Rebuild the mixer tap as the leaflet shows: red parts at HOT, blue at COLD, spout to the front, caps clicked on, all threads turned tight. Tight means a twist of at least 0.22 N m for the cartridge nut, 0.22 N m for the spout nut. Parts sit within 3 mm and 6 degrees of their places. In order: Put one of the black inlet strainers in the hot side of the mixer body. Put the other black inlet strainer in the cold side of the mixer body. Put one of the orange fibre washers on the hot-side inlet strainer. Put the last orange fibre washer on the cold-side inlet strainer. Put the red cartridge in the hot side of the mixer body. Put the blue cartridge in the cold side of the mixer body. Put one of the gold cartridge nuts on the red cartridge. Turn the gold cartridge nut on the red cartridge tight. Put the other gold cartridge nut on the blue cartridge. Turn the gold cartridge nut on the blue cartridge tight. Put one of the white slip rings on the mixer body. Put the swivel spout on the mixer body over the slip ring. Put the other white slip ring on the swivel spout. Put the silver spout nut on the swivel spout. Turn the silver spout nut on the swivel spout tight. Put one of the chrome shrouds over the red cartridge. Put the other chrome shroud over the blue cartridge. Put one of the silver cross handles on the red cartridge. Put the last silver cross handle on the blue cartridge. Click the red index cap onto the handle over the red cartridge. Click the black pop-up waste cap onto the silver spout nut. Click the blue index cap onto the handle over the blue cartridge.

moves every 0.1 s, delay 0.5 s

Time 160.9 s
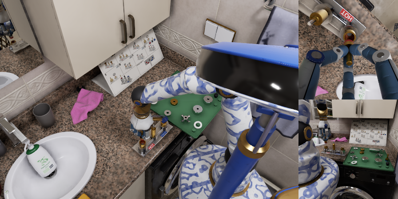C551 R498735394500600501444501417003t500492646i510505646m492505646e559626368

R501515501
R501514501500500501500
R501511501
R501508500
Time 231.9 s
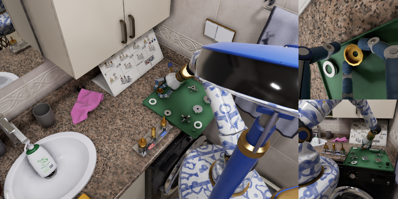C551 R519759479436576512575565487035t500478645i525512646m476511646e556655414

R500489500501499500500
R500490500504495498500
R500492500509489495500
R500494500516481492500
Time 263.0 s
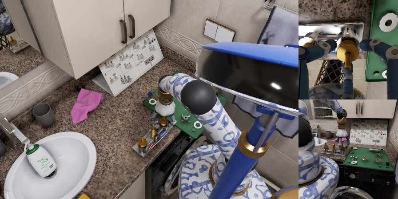C551 R522750422500600500593500538044t500470646i526516646m474515646e538635362

R500500500500450500500
R500500500500448500500
R500500500499448500500
R500500500499449500500e506498506
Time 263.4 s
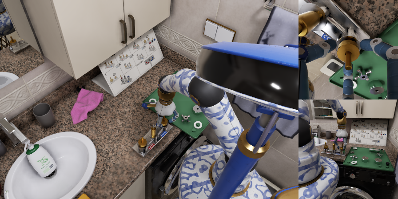C551 R522750422500600500540500592045t500469646i526515646m473515646e544632366

R500500500500449500500
R500500500500449500500
R500499500500449500500
R500499500500449500500
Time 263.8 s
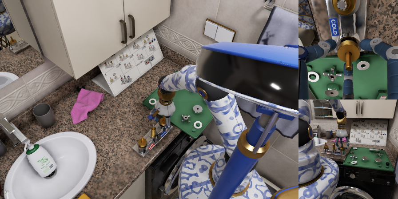C551 R522750422500600501474499597046t500469646i527515646m473516646e549630370

R500500500500449500500
R500500500500449500500
R500500500500448500500
R500500500500449500500e505500505
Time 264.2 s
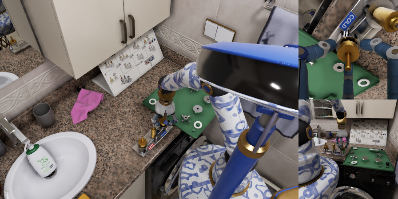C551 R522750422500600500410500543046t500469646i527515646m473516646e552630373

R500500500500449500500
R500500499500449500500
R501499500500449500500t500502500i498499500m502499500
R500499500500448500500t500504500i497498500m504498500
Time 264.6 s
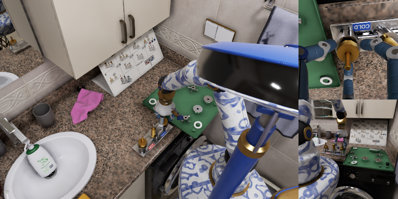C551 R522750422500600501405500468046t500469646i527515646m473516646e556629376

R500500500500452500500i497498500
R500500500500470500500t500504500i497498500m504498500
Rt500504500i496498500m504498500
Rm503498500
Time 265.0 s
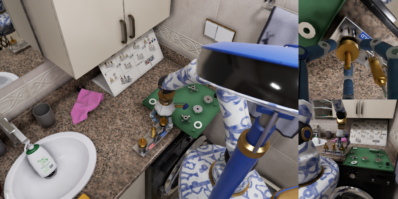C551 R522750422500600501453501411046t500469646i527515646m473516646e559629379

Rt500499500i501500500m504498500
R500500499500504500500t500508497i490494496m509494496
R500500500500523500500t500521490i474485485m525485485e495500495
R500500500499543500500t500526487i469483480m529483480
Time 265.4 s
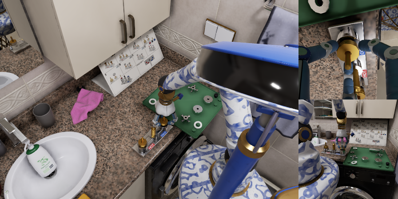C551 R522750422500600501516501401038t500473646i524514646m477514646e562629381

R500500500500553500500t500526486i469483479m530482479
R501500500500555500500t500529484i466482476m532480476
R501499500500555500500t500532482i463480472m535478472
R501499500500554500500t500533480i462479469m537477469
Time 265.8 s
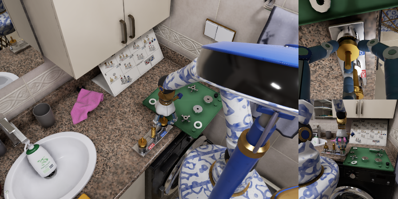C551 R522750422500600501515501401034t500474646i523512646m479512647e562629381

R500499499500555500500e490500492
R500500499500555500500t500532481
R500500499500555500500
R500499499500555500500
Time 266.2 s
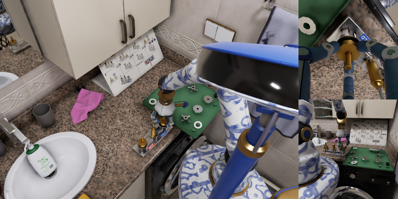C551 R522750422500600501446500416031t500476645i521511645m481512645e559629378

R500499499499554500500
R500499499499555500500
R500500500500555500500e489503490
R500500499500556500500
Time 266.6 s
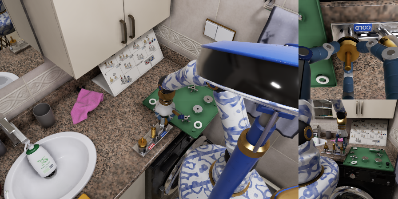C551 R522750422500600501402500481030t500477645i520512645m480512645e555629376

R500499499500555500500
R500500500500554500500i463477470
R500500499500554500500
R500499499500554500500
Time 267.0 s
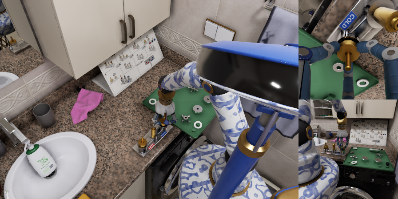C551 R522750422500600500419500558030t500477645i520512645m480512645e552630373

R500500500500555500500e486505488
R500500500500555500500
R500500500500554500500
R500500500500554500500
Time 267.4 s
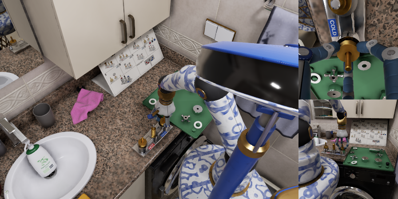C551 R522750422500600500488500599030t500477645i520512645m480512645e547631369

R500500500501555499500
R500500500501555499500e482511486
R500500500500555500500
R501500500500554500500
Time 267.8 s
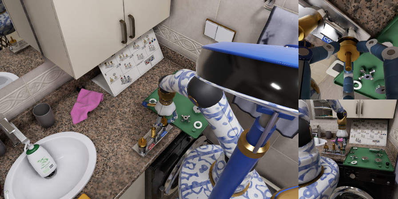C551 R522750422499600500565501576030t500477645i521511645m481512645e541633365

R501500500500554500500e481514486
R501500500500551500500t500525487i470483480m530481479
R501499501500531500500t500509496i488494495m511493495
R501499501500512499500t500499500i500500501m500500501
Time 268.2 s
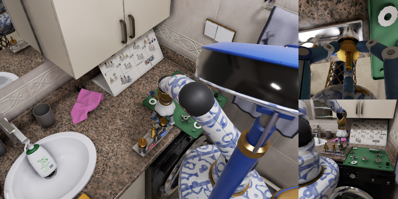C551 R522750422500600500600500504030t500477645i521511645m481512645e535637360

Rt500499500i501500500m499501500
R500499500500496500500t500499500i502500500
R500500500500478500500t500499500i502501499m499501499
R501500500500459500500t500497499i502501499m499501499
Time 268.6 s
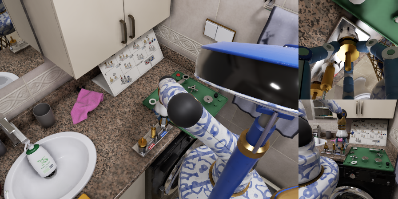C551 R522750422499600500574501432031t500476645i521511645m480512645e527642355

R500500500500451500500m499501499
R500499500500449500500
R500499500500449500500t500499501i501501501m498501501
R500499500500449500500i502501501m497501501e515490510
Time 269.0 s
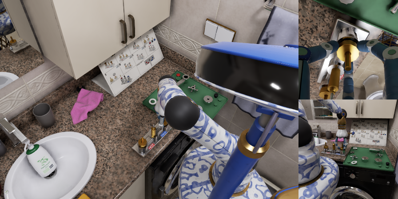C551 R522750422499600500567500426036t500474646i522513646m478513646e526643354

R500500500500449500500t500499501i502501501
R500500500500449500500i502501501
R500500500499449500500
R500499499499449500500
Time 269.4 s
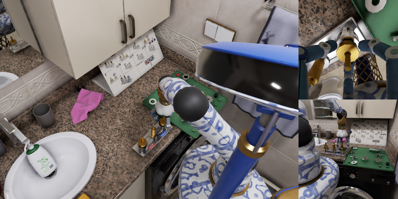C551 R522750422500600500599500484040t500471645i524513645m477514645e533638359

R500499500500450501500e511495508
R500500500500449501500t500499501
R500500500500450500500
R500500500500453500500
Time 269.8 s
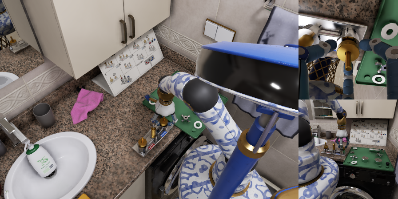C551 R522750422500600501582500557044t500470646i526515646m474515646e540634363

R500499500500470500500
hold
hold
Rt500504500i497499500m502499501
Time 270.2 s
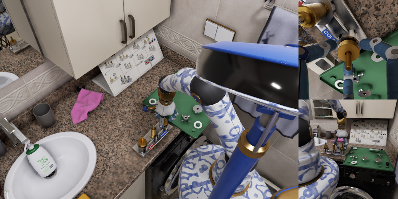C551 R522750422499600500520500598045t500470646i527515647m474515646e545632367

Rt500506500i495498500m504498501
Rt500506500m504498500
Rt500506500i495497500m505497500
Rt500501500i495497500m505497500
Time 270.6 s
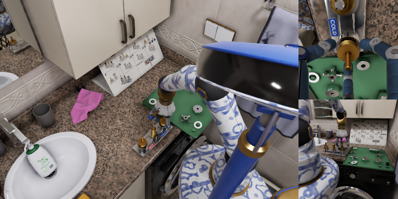C551 R522750422500600501475499597045t500469647i527515647m474515646e548631370

Rt500502499i499499499m502499499
Rt500515493i483490491m517490491
Rt500528485i468482478m532481478
Rt500536478i460477467m540477466
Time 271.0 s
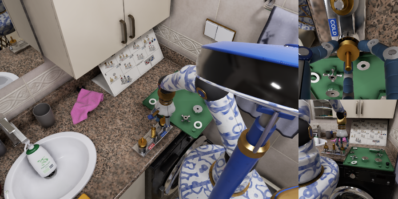C551 R522750422500600501476499597036t500474647i523513647m477513647e548631370

hold
Rt500534479m539477468
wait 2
R500499500500522500500
R500499500500544500500
R500499500500553500500
R500499500500554500500e486506489
R501499500500554500500
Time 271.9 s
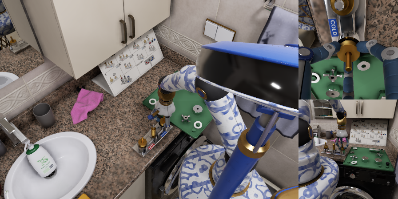C551 R522750422500600500476500597030t500477646i520512646m480512646e548631370

R501499500500553500500
R501499500500554500500
R501499500500551500500
R501499500500541500500e486508489
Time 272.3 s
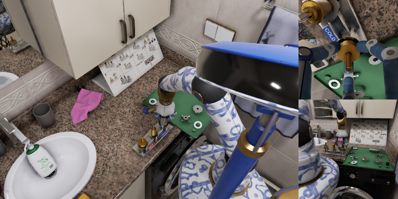C551 R522750422500600500527500596030t500477646i521512646m480513646e545632367

R501499500500529499500
R501499500500521499500
R501499500500516500500
R501499500500513500500i460479468m537475469
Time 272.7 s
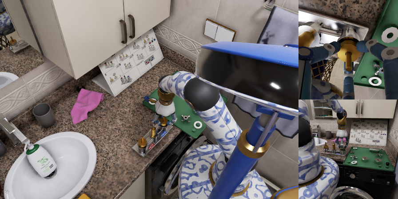C551 R522750422499600500588501547030t500477646i521511646m480513646e539634363

R501499500500512500500
R501499500500511500500
R501499500500510500500
R501499501500509500500i458481468m536473469
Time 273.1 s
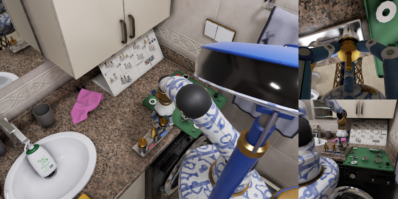C551 R522750422500600500600500500030t500477646i521511646m481513646e534637359

R501499501500508500500
R501499501500505500500i457484468m534471469
hold
Ri455485468m532469469
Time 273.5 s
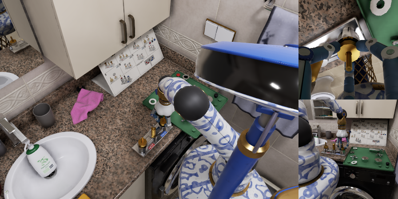C551 R522750422499600500598501482030t500477646i522510646m482514646e532638358

hold
R502499501500502500500i455486467
R502499501500504500500
R501499501500506500500t500526486i463486476m529476477
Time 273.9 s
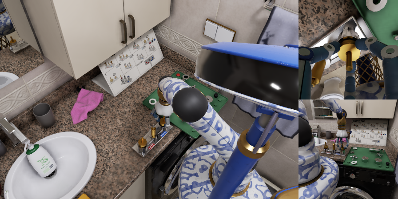C551 R522750422499600500596501472031t500477646i523508646m483515645e532639358

R501499501500505499500t500510496i486496495m510490495
Rt500499500i500501500m499499500
R501499501500502500500t500499500i501502500m498499500
Rt500499500i501502500m499499500
R501500500t500499499i501502500m499499499
Rt500496499i503503500m495501499
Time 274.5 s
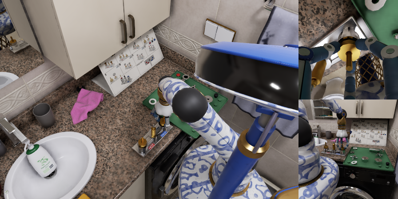C551 R522750422499600500595501469031t500477646i523508646m483516645e531639357

Rt500495500i503504500m493500500
Ri502504500m493499500
Rt500498501i500504501m496498501
R500499500
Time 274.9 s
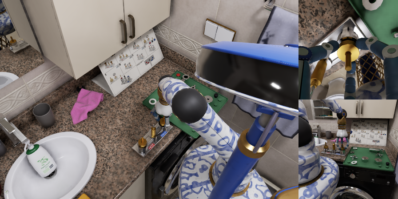C551 R522750422499600500594501466036t500474647i525509646m481517646e531639357

R500495500i500502500
R500490500t500501500
R500482500
R500474500500499500500t500499500i501501500m499501500
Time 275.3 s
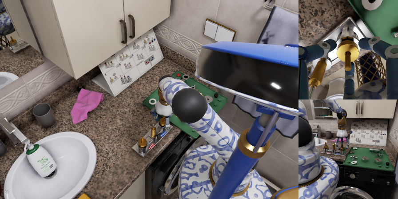C551 R522750422499600500594501466045t500469646i527513646m475517646e531639357

R500472503500497500500
R499476506500493500500
R497482510500482499500
R495488513500471499500
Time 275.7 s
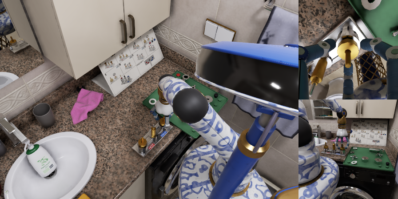C551 R522748422499600500594501466046t500469647i527515647m473516647e532639356

R494494517499465500500
R494499521500463500500
R492504525500462500500e494507523
R491507528500461500500e491511526
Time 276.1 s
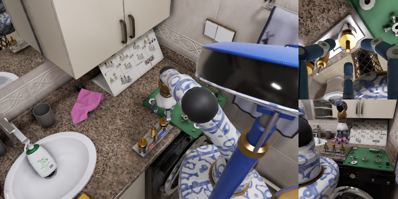C551 R522738423499600500595501469048t500468647i528516646m472516647e538634354

R490512530500462501500e491513529
R491515532500462501500
R491517531500461501500
R491516529501461501500
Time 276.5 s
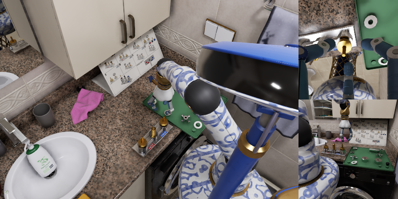C551 R520734430500600500598500519049t500468647i528516646m472517647e539634361

R492514525501462501500
R493512522501461501500
R494511519500461501500
R496509516500462501500
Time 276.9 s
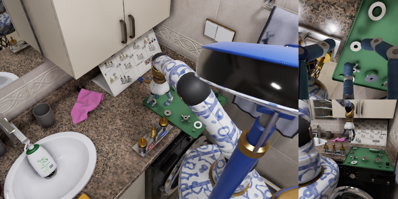C551 R516739443500600500572500570049t500468647i528516646m472517647e535640374

R496507513500462501500e503507514
R497505510501464500500
R497503507501471500500
R499502504500481500500
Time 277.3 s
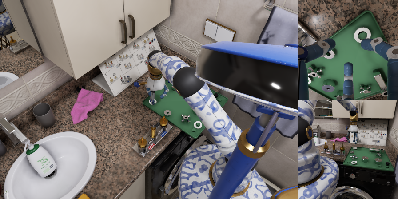C551 R512745455500600500521500598049t500468647i528516646m472517647e534646386

R500501502500491501500
hold
R500499500500500500500
hold
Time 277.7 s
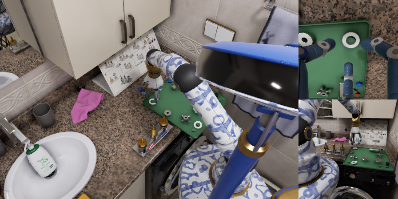C551 R511748460500600500466500594049t500468647i528516646m472517647e536649392

R500500500
hold
hold
R500503500t500498500i502501500m499500500
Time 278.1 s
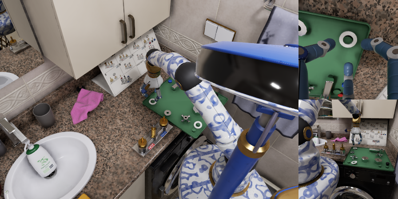C551 R510749462500600501450499586049t500468647i528516646m472517647e537649394

R500507500
R501513500
R501517500
R500518500m499500500
R500516500
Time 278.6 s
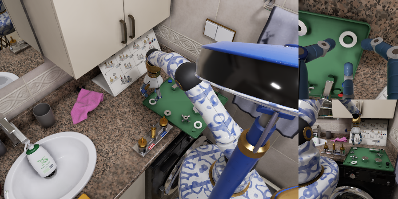C551 R510749462500600500450500587049t500468647i528516646m472517647e537649394

R500513500
R500510500t500503500i498499500m503499500
R500507499t500505500i496497500m505498500
R501505499t500505500
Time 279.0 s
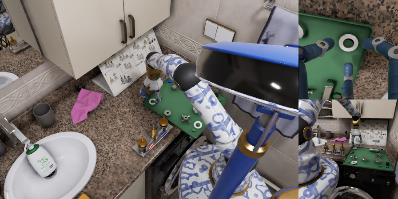C551 R510754462500600500450500587052t500466647i529517647m471517647e536651396

Rt500505500i496497500m505497500
R500500500t500505500i496498500m504497500
Rt500505500i496498500m500499500
Rt500505500i496498500
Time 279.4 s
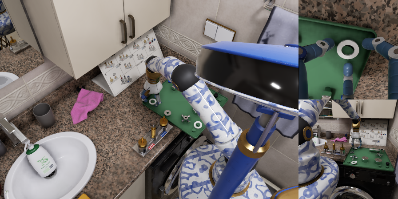C551 R510760462500600500450500587051t500466647i529517647m471517647e534654397

Rt500503500i496498500
Rt500503499i497498499m507496498
Rt500505497i493495496m512494496
Ri494496497m510495497
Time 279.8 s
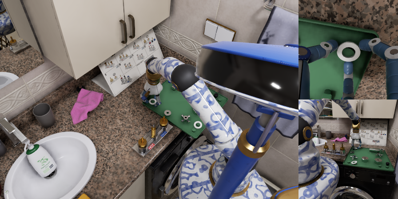C551 R510761462500600501450500587040t500473647i525514647m476514647e534654398

Rt500506498i493496497m510495497
hold
Rt500505498
R500498500m509494496
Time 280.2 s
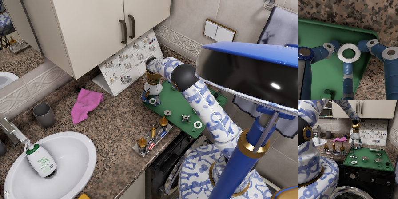C551 R510761462500600500450500587037t500476647i522513647m475514647e534654398

R500495500
R500489498500499500500
R500484494500496500500
R500479486500489500500
